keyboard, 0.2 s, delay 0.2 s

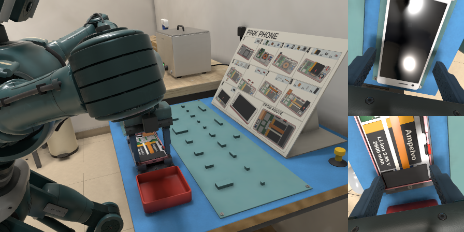R -84 344 570, 1 100 0, 95 -1 30, 68. L -175 339 843, 1 100 0, -95 1 -31, 85. Base. Camera 376, -3 40 92, 100 9 0

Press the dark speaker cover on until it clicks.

R> r6
